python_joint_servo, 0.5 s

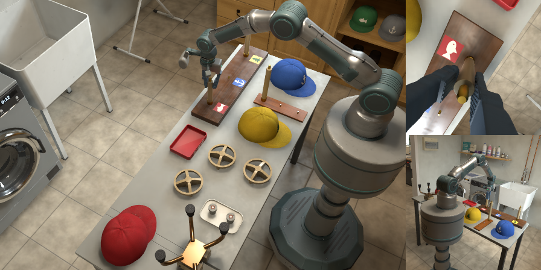R joints -14 60 69 1 51 77, 699 167 159, -1 1 -100, 90 44 -1, 24. Torso joints 323. Base. Camera -143 1102 1422, 41 -44 -80, -73 -68 0
arm.servo_j([-0.241, 1.051, 1.205, 0.012, 0.891, 1.348])
arm.gripper.move(0.024)
torso.move(0.323)
base.move(0.000, 0.000, 0.000)

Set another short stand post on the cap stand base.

arm.servo_j([-0.228, 1.031, 1.247, 0.001, 0.866, 2.556])
arm.gripper.move(0.000)
